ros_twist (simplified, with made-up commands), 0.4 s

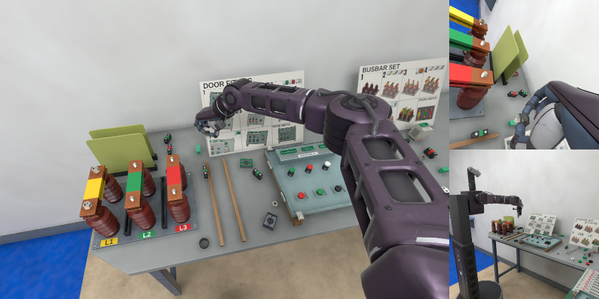R 622 -32 227, -1 0 -100, 65 76 0, 8, tips 15 24 91, 15 52 92, 6 38 52, -9 36 47, -18 35 43. Base. Head -9 49. Camera 132 -12 715, 65 -10 -75, -15 -99 0

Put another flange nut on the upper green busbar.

twist: {linear: {x: -0.001, y: 0.002, z: 0.001}, angular: {x: 0.00, y: 0.00, z: 0.00}}
gripper: {position: 0.000}
thumb: {thumb_x: 0.000, thumb_y: 0.000, thumb_z: 0.000}
index: {index_x: 0.000, index_y: 0.000, index_z: 0.000}
middle: {middle_x: 0.000, middle_y: 0.000, middle_z: 0.000}
ring: {ring_x: 0.000, ring_y: 0.000, ring_z: 0.000}
little: {little_x: 0.000, little_y: 0.000, little_z: 0.000}
cmd_vel: {linear: {x: -0.052, y: 0.176}, angular: {z: 0.441}}
head: {pan: 0.00, tilt: 0.00}
